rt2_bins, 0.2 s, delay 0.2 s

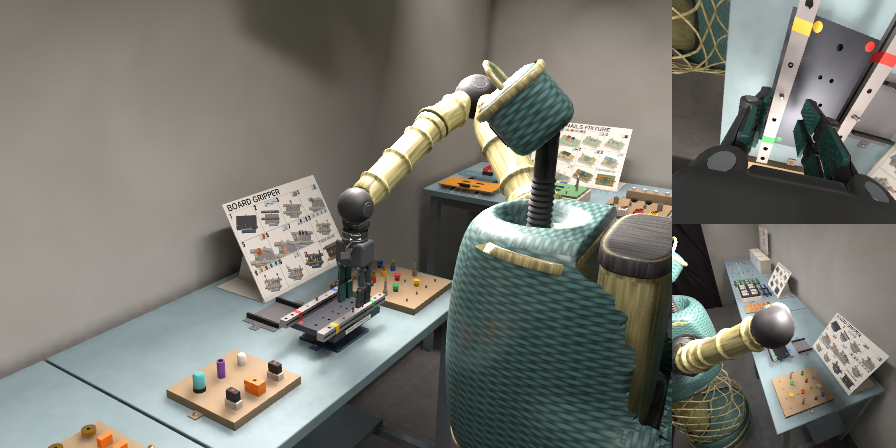R 505 -93 100, 0 0 -100, 100 -4 0, 40. Base. Camera -265 1153 783, 52 -79 -32, -83 -55 0

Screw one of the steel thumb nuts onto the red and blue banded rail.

0 144 93 129 129 128 128 165 128 128 128
